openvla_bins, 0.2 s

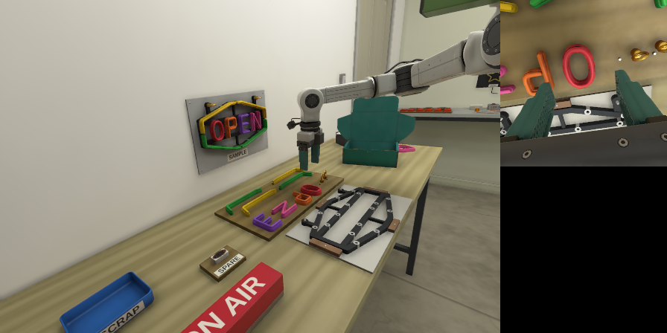R 217 -13 842, 9 93 36, 67 -32 67, 71. Base. Camera 396, -9 -94 -33

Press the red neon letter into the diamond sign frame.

136 141 132 123 130 128 193 128 128 128
